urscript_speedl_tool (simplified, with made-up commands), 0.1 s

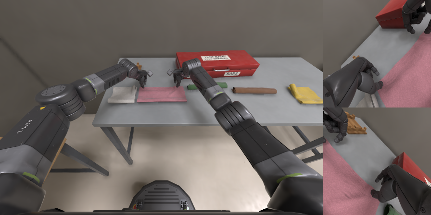R 97 509 626, -2 100 6, -27 -6 96, 14, tips 15 27 124, 15 67 126, 6 44 74, -10 40 66, -21 39 60. L -115 511 617, 2 100 6, -25 6 -97, 9, tips 15 -30 124, 15 -64 125, 6 -43 74, -10 -41 65, -21 -39 60. Base. Head 0 49. Camera 1397, 0 77 64, 100 0 0

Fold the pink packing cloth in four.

right: speedl(in_tool([0.002, 0.032, 0.000, -0.23, 0.02, -0.01]), a=5)
right: rq_move(211)
right: set_thumb([-0.003, 0.035, 0.000])
right: set_index([0.000, -0.042, 0.000])
right: set_middle([0.000, 0.000, 0.000])
right: set_ring([0.000, 0.000, 0.000])
right: set_little([0.000, 0.000, 0.000])
left: speedl(in_tool([-0.005, -0.033, 0.003, 0.16, 0.04, -0.01]), a=5)
left: rq_move(219)
left: set_thumb([-0.001, -0.032, 0.000])
left: set_index([-0.002, 0.033, 0.000])
left: set_middle([0.000, 0.000, 0.000])
left: set_ring([0.000, 0.000, 0.000])
left: set_little([0.000, 0.000, 0.000])
set_base([0.000, 0.000, 0.00])
set_head([0.00, 0.00])
